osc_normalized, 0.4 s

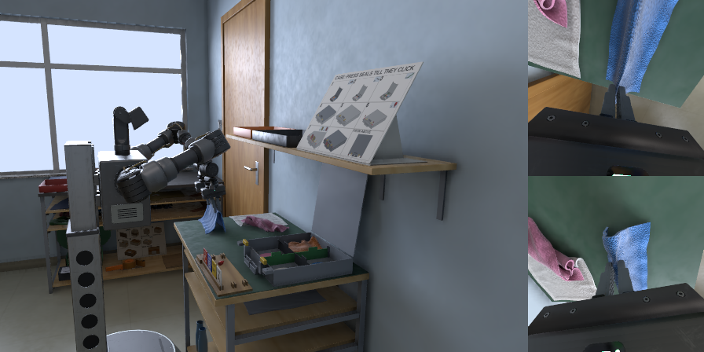R 479 74 888, 18 0 -98, -98 5 -18, 9. L 487 235 890, 18 0 -98, -98 6 -18, 5. Base. Camera -53 -1699 1381, 40 90 -17, 91 -40 1

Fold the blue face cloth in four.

[0.113, -0.166, 0.147, 0.000, -0.180, 0.001, 0.86, 0.109, -0.172, 0.143, 0.000, -0.167, 0.001, 0.88, 0.000, 0.000, 0.000]
